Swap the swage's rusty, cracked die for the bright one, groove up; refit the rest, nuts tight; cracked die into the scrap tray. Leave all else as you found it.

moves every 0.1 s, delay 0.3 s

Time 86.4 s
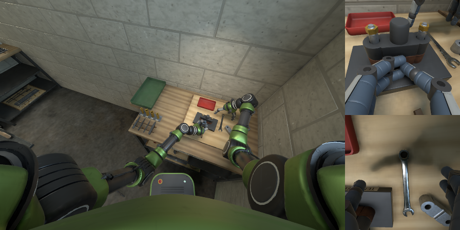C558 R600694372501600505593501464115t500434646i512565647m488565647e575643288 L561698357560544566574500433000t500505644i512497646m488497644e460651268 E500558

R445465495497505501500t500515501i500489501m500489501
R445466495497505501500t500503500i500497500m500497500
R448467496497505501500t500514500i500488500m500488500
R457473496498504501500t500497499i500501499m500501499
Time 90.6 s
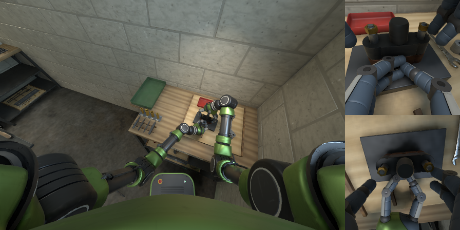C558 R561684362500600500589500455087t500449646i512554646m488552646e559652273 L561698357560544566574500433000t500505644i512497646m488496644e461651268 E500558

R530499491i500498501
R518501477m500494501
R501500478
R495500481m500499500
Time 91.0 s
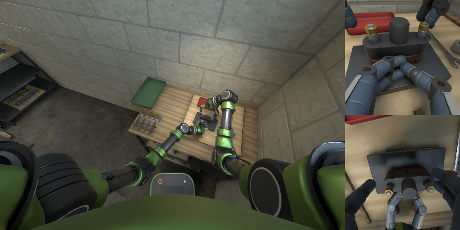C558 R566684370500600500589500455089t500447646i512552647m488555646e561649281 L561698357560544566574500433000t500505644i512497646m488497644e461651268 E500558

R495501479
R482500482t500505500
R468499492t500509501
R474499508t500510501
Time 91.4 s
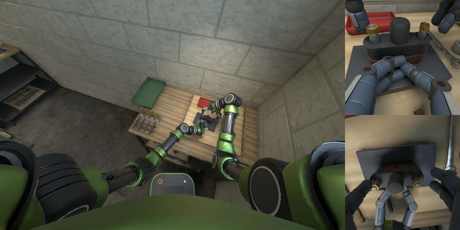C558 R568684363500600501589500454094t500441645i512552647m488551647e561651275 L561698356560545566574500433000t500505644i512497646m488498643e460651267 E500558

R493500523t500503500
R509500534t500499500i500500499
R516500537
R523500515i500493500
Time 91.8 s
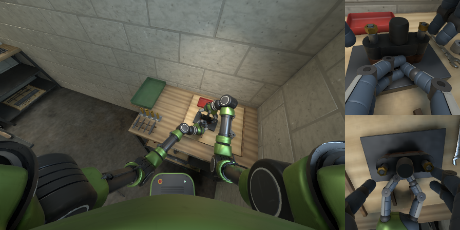C558 R561684362500600500589500455087t500449645i512554647m488551646e559652273 L561698357560544566574500433000t500505644i512497646m488496644e461651268 E500558

R530499491i500498500
R518501478m500494501
R502501478m500498500
R496500481
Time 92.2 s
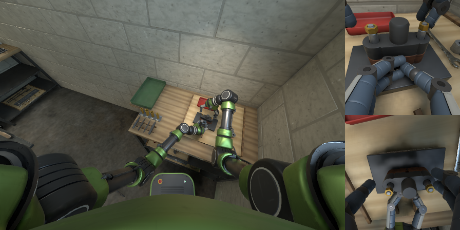C558 R566684370500600500589500455089t500447645i512552646m488555646e561649281 L561698357560544566574500433000t500505644i512497646m488497644e461651268 E500558

R495501479
R482500482t500506501m500501500
R467499492t500510501
R474499508t500510501
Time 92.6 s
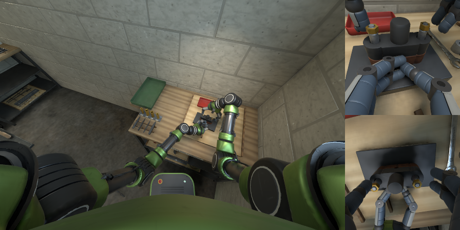C558 R568684363500600501589500454094t500440644i512551646m488551646e561651275 L561698356560545566574500433000t500505645i512497646m488498643e460651267 E500558

R493500522t500502500
R509500534t500499500
R516500537i500495501
R523500515i500493501
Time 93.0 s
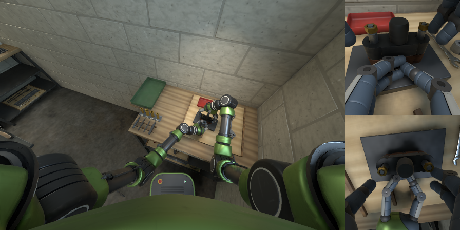C558 R561683362500600500589500455087t500449645i512554646m488552646e559652273 L561698357560544566574500433000t500505644i512497646m488496644e461651268 E500558

R530499491t500499500i500498501m500494501
R518501478m500494501
R502501478i500501500
R496500481m500499500
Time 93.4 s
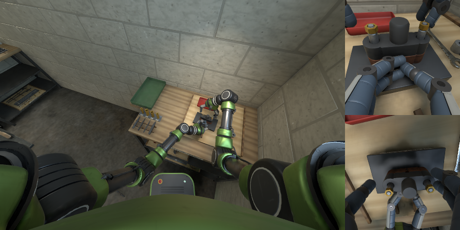C558 R566683370500600500589500455089t500448645i512551647m488555646e561649281 L561698357560544566574500433000t500505644i512497646m488497644e461651268 E500558

R495501479
R482500482t500505501
R467499492t500510502
R474499508t500510501
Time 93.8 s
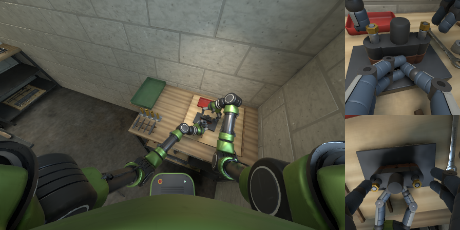C558 R568684363500600501589500454094t500441645i512552647m488552647e561650275 L561698356560545566574500433000t500505645i512497646m488498643e460651267 E500558

R493500522t500503500
R509500534t500499500
R515500539t500498500i500495500
R516500527i500493501
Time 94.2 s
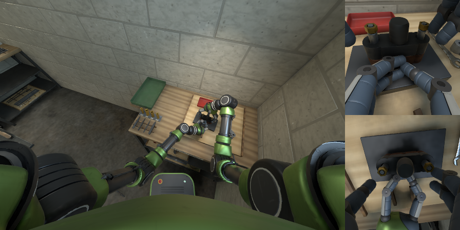C558 R561683362500600500589500455087t500449646i512554646m488551647e559652273 L561698357560544566574500433000t500505645i512497646m488496644e461651268 E500558

R519499513i500498501 Lm500499502
R515500500m500493501
Rm500498501
hold
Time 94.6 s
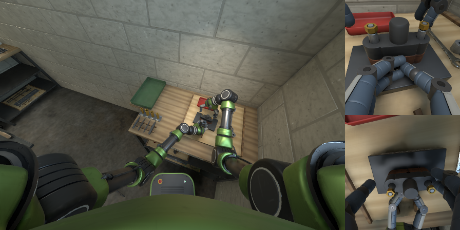C558 R565683371500600500589500455089t500447646i512552647m488555646e561648282 L561698357560544566574500433000t500505645i512497646m488497644e461651268 E500558

hold
hold
R507501488
R512501478
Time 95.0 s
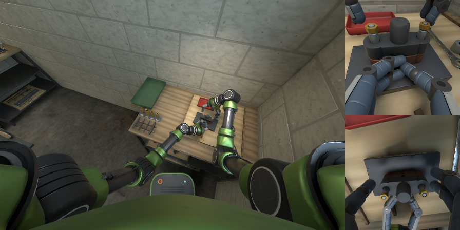C558 R568683371500600500589500455088t500447646i512552647m488552647e562648282 L561698357560544566574500433000t500505645i512497646m488497644e461651268 E500558

R504501476
R493500482
R492500484
R493501479i500500499m500500499
R479501480
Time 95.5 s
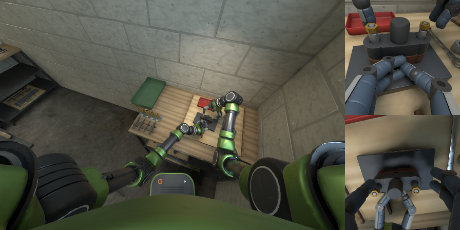C558 R570684366500600500589500455088t500447646i512552647m488552647e562650278 L561698357560544566574500433000t500505645i512497646m488497644e461651268 E500558

R465500488 L499513495
R474499507t500510501
R493500522t500503500
R510500535
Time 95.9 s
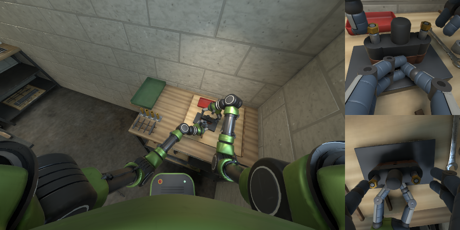C558 R567683361500600500589500454095t500440645i512552647m488551647e561651272 L561698356560545566574500433000t500506645i512498646m488498643e461651267 E500558

R516500537t500499500
R524500515i500493501 Lt500498499
R530499491i500498501
R518501478m500494501
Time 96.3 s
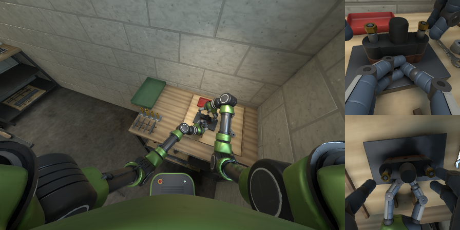C558 R562683366500600500589500455090t500448645i512557646m488552646e560651277 L561697357560544566574500433000t500505645i512496646m488496644e461651268 E500558

R501501478m500498501
R495500481
R495501479
R482500482
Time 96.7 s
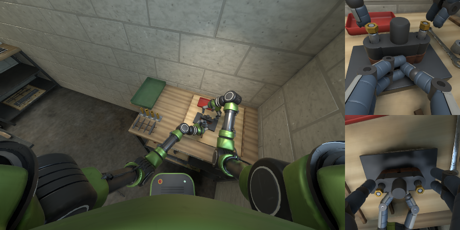C558 R569683366500600500589500455088t500447646i512552647m488552646e562650278 L561698357560545566574500433000t500505644i512497646m488497644e461651267 E500558

R468500492t500509501
R475499508t500510501
R493500522t500503501
R509500534t500499500
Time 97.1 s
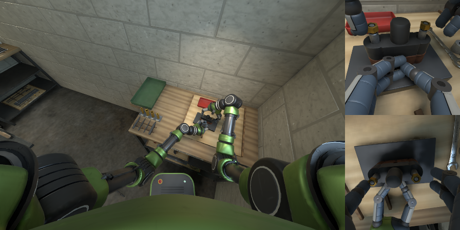C558 R567683361500600501589500454094t500440645i512552647m488552647e561651272 L561698356560545566574500433000t500505644i512497646m488498644e461651267 E500558

R515500537i500495500
R524500515i500493500
R531499491i500498500
R519501478m500493500
